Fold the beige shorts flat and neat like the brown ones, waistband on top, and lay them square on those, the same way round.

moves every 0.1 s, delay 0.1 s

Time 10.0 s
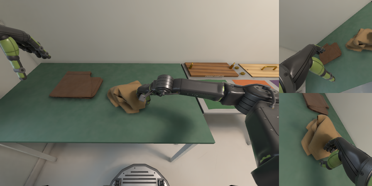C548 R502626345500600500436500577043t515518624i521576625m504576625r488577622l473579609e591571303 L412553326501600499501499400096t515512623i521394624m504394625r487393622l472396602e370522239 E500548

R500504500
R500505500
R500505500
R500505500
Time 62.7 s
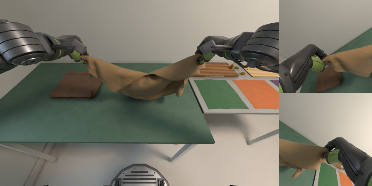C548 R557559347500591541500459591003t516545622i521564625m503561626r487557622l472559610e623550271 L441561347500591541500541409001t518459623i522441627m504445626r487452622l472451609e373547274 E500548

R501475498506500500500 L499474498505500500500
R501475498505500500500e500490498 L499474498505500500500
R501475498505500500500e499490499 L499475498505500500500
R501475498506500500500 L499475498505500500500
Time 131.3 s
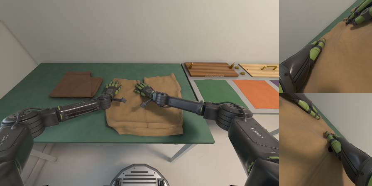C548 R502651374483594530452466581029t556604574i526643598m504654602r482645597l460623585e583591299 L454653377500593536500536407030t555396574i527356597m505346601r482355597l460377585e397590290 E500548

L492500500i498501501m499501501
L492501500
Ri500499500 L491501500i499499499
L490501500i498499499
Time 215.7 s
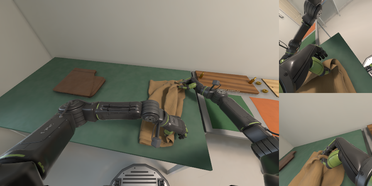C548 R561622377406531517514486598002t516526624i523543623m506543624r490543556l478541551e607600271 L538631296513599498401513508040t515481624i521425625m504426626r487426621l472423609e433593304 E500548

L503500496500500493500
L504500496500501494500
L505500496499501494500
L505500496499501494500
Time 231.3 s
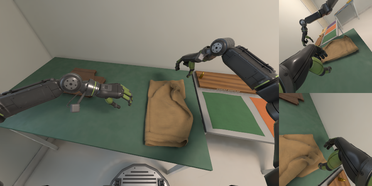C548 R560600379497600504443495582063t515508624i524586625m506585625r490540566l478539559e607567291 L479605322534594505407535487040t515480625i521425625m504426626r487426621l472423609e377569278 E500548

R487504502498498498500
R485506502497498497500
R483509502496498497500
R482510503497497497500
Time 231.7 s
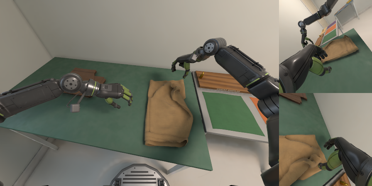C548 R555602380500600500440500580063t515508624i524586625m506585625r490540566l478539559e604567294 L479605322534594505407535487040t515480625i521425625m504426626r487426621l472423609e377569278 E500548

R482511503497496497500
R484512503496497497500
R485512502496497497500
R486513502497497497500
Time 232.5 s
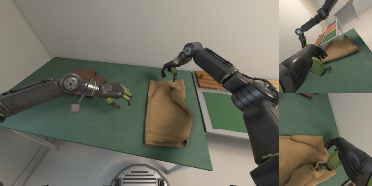C548 R542615382511599489434516573063t515508624i524586625m506585625r490540566l478539559e589569304 L479605322534594505407535487040t515480625i521425625m504426626r487426621l472423610e377569278 E500548

R493517501495497495500
R493517501495497494500
R494518501495497495500
R496518500495497495500
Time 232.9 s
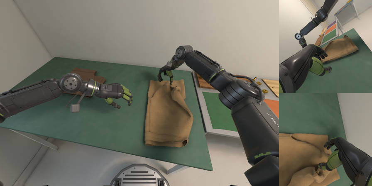C548 R539623383518597482432526568063t515508624i524586625m506585625r490540566l478539559e581571308 L479605322534594505407535487040t515480625i521425625m504426626r487426621l472423609e377568278 E500548

R499517499
R500515499e495503501
R501512499
R501507499
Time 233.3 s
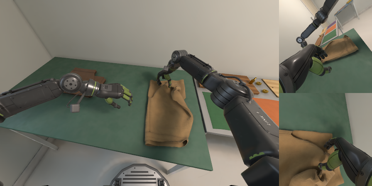C548 R539630383522595479432531566063t515508624i524586625m506585625r490540566l478539559e575572309 L479605322534594505407535487040t515480625i521425625m504426626r487426621l472423609e377568278 E500548

R500504499
hold
hold
hold
Rt500505500i500494500m500495500
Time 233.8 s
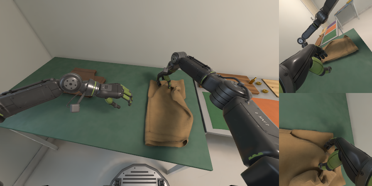C548 R539632383522595479431531566063t515508624i524586625m506585625r490540566l478539559e574573309 L479604322534594505407535487040t515480625i521425625m504426626r487426621l472423609e377568278 E500548

R501499498
R501500498501500501500t500505500i500494500m500495500
Rt500504500i500495500m500495500
R502500499501500501500t500504500i500495500m500495500
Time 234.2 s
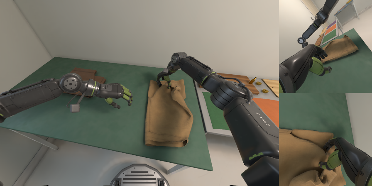C548 R539632383521596480431530566051t515513624i524579625m506580625r490540566l478539559e575573309 L479604322534594505407535487040t515480625i521425625m504426626r487426621l472423609e377568278 E500548

R502499499501500501500t500504500i500495500m500495500
R501499498501500501500t500504500i500496500m500495500
R500500498501500501500t500504500i500496500m500495500
R501500499501500501500t500504500i500496500m500495500
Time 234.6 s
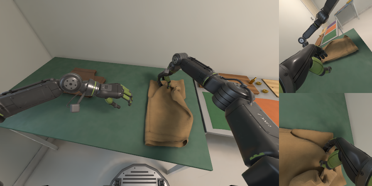C548 R539632383520596481431528567040t515518624i524573625m506573625r490540566l478539559e577574308 L479604322534594505407535487040t515480625i521425625m504426626r487426621l472423610e377568278 E500548

R501500499501500501500t500504500i500496500m500495500
R501500498501500501500t500505500i500496500m500495500
Rt500505500i500496500m500495500
R501500498501500501500t500505500i500496500m500495500
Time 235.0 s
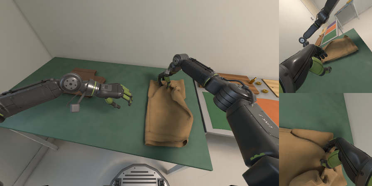C548 R539633382519597482430526567029t515523625i524568625m506567625r490540566l478539559e578574308 L479604322534594505407535487040t515480625i521425625m504426626r487426621l472423609e377568278 E500548

Rt500505500i500496500m500495500
R501500499501500501500t500505500i500496500m500495500
R500499499501500501500t500505500i500496500m500495500
R500500499501500501500t500505500i500496500m500495500
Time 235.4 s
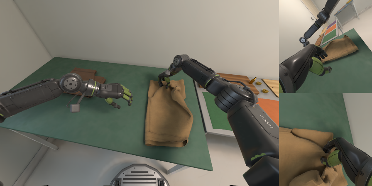C548 R539633382518597483430524567018t515529625i524563625m506561626r490540566l478539559e579575307 L479604322534594505407535487040t515480625i521425625m504426626r487426621l472423609e377568278 E500548

R501500499501500501500t500506500i500496500m500494500
R501499498t500506499i500495500m500494499
Rt500507499i500495500m500494499
Rt500507499i500495500m500494499
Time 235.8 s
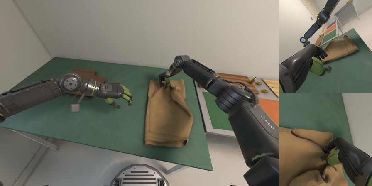C548 R539634382517597484430523567008t515533625i524558625m506555626r490540566l478539559e580576307 L479604322534594505407535487040t515480625i521425625m504426626r487426621l472423609e377568278 E500548

Ri500495500m500494500
Rt500506500i500494500m500493499
Rt500502499i499494499
Rt500502499i499493498m499496498
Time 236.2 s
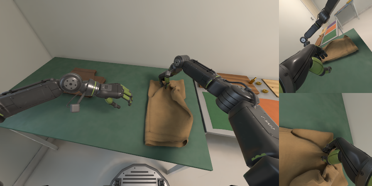C548 R539634382517597484430523568003t515534626i525553626m507552627r490540566l478539559e580576307 L479604322534594505407535487040t515480625i521425625m504426626r487426621l472423610e377568278 E500548

Rt501517495i498492497m498490495r500500499l501500499
Rt503529489i496488495m498486492r500500497l501500497
Rt504537483i495485493m498482489
Rr500500497l501500497
Rr500500497
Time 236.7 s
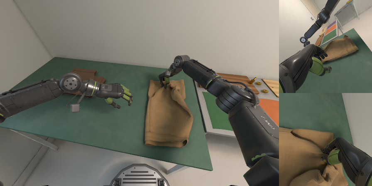C548 R539634382517597484430523568001t514535625i523550625m507551627r490540563l479539557e580576307 L479604322534594505407535487040t515480625i521425625m504426626r487426621l472423610e377568278 E500548

Rl501501498
Ri498484493r500501497l500500498
R500496499501500501500l500500498
R500493499502500502500r500501497l500500498
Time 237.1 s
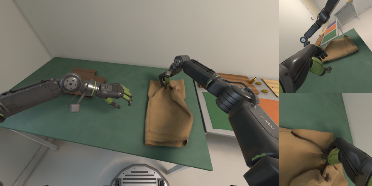C548 R539634382517597484430523568001t514535625i522550625m507551627r490540560l479540554e580576307 L479604322534594505407535487040t515480625i521425625m504426626r487426621l472423609e377568278 E500548

R500489499504500504500i495487494l500501498
R498486498505500505500t505537484m497481489r500501498
R498484497505500505500l500501499
R497483497505500506500i498485493r500501499l500501499
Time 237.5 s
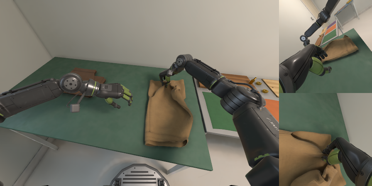C548 R539630382512599489429516569000t513535625i520549625m507551627r490541557l478540552e584575305 L479604322534594505407535487040t515480625i521425625m504426626r487426621l472423609e377568278 E500548

R496483498506500507500r500501499
R496484498507499507500t505536483r500501499
R495484497507498508500t505538483m497480488
R494484497507498508500i493488494r499501500
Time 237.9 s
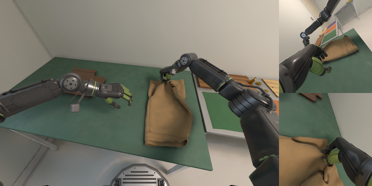C548 R537623382502600498428503569000t514535625i526547624m507552627r490542556l478541551e590576301 L479604322534594505407535487040t515480625i521425625m504426626r487426621l472423609e377568278 E500548

R493486497507498509500
R492486497508497509500
R491487497508497509500i494486494
R489486497508498509500
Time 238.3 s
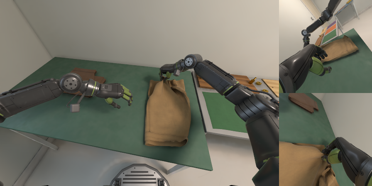C548 R533617382489599509426486566000t514536626i525548625m507552628r490543556l478541551e595578298 L479604322534594505407535487040t515480625i521425625m504426626r487426621l472423609e377569278 E500548

R489488496507498508500
R488488496507497508500
R488490497507497508500e503505496
R489491497506498507500i496485493
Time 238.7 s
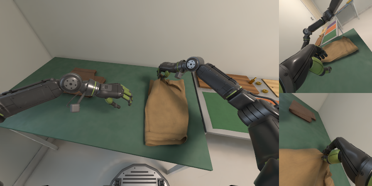C548 R528611381476595520427469561000t513536626i523548625m507552628r489543556l478541551e598582295 L479604322534594505407535487040t515480625i521425625m504426626r487426621l472423609e377569278 E500548

R491493497505499506500
R494495498504499504500i496485493
R497496499502499502500
R498498499
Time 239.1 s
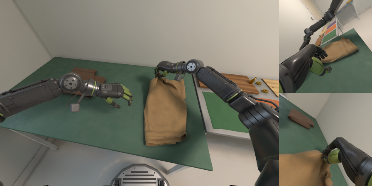C548 R523608380468591526429458556000t513536626i522548625m507552628r489543556l478541551e598583293 L479604322534594505407535487040t515480625i521425625m504426626r487426621l472423609e377568278 E500548

hold
hold
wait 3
L500500502500498500500
L500502506500495500500
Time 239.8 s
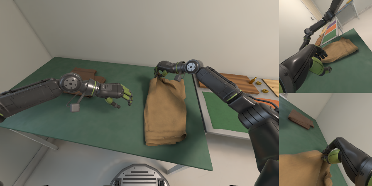C548 R523608380467591526429458556000t513536626i523547625m507552628r489543556l478541551e598584293 L479604322534594505407535487040t515480625i521425625m504426626r487426621l472423609e377568278 E500548

L500504509500492500500
L500505511501491500500e500496501
L500505514501489499500
L500506516501488499500
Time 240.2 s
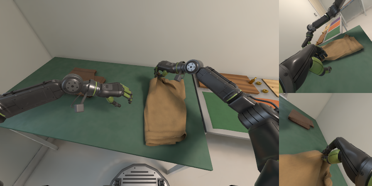C548 R523608380467591526429458556000t513536626i523547625m507552628r489543556l478541551e598584293 L479606326534594509409535478040t515480625i521425625m504426626r487426621l472423609e377568278 E500548

L500507516501487499500
R500498499 L500507516501487499500
L500507515501488499500
L500506516501487499500
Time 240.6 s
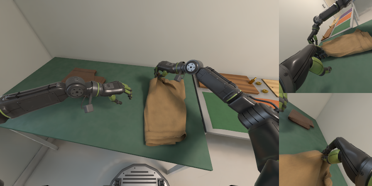C548 R523609380467591526429458556000t513536626i523547625m507552628r489543556l478541551e598584293 L479610334533593516415536461040t515480625i521425625m504426626r487426621l472423609e378568279 E500548

L500506516501487500500
L500506516501487500500
L500507516501488499500
L500507516501487499500
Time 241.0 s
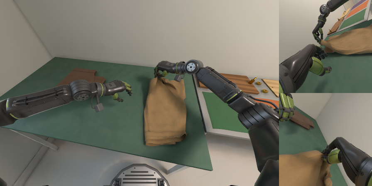C548 R523608380467591526429458556000t513536626i523547625m507552628r489543556l478541551e598584293 L479613341530593523424537446040t515480625i521425625m504426626r487426621l472423610e380572281 E500548

L500506516501487499500
L500506516502487499500
L500506517502487499500
L500507516501488499500
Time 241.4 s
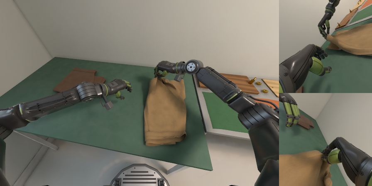C548 R523608380467591526429458556000t513536626i523547625m507552628r489543556l478541551e598584293 L479617349526592529437539433040t515480625i521425625m504426626r487426621l472423609e384580282 E500548

L500507516501488499500
L500507516501487500500
L501505514501488500500
L501505513501490499500
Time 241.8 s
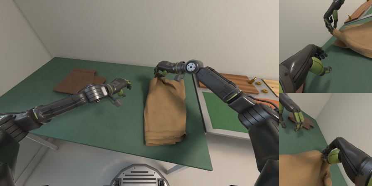C548 R523608380467591526429458556000t513536626i523547625m507552628r489543556l478541551e598584293 L478620357521591535451541423040t515480625i521425625m504426626r487426621l472423609e389588284 E500548

L500504510501493499500
L499502507501494500500e507504504
L500500503
hold
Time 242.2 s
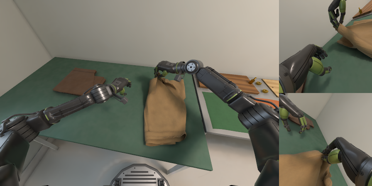C548 R523608380467591526429458556000t513536626i523547625m507552628r489543556l478541551e598584293 L478622362517591538461542418040t515480625i521425625m504426626r487426621l472423609e394592285 E500548

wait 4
L500499499
hold
hold
L501499502501502499500
L502500505501504498500
